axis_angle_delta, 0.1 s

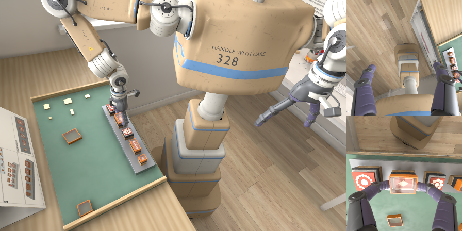R 70 -425 59, 0 0 -100, 90 44 0, 48, tips 0 -34 134, 0 30 134. L 345 36 386, 0 0 -100, 0 -100 0, 126, tips 0 75 146, 0 -74 147. Base. Camera 670 -359 767, -66 17 -74, 10 98 15

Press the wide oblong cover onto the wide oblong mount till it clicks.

right position: -0.1 0.0 -0.7; gripper: 3.3; thumb: 0.0 2.6 -1.2; index: 0.0 -3.5 -2.1
left position: 0.0 0.0 0.0
